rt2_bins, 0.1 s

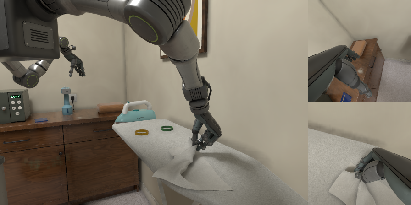R 290 -676 922, 8 40 -91, 54 -79 -29, 0, tips 18 47 149, 28 61 149, 8 61 151, -12 51 67, -26 50 61. L 729 265 1195, 0 0 -100, -100 0 0, 114, tips 18 13 147, 25 -124 148, 5 -124 149, -15 -125 145, -33 -123 122. Camera -483 -795 1205, 92 35 -15, 35 -93 -1

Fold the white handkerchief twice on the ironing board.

0 129 127 125 133 130 128 255 128 128 128 128 128 128 128 128 128 128 128 128 128 128 128 128 128 128 128 128 128 0 128 128 128 128 128 128 128 128 128 128 128 128 128 128 128
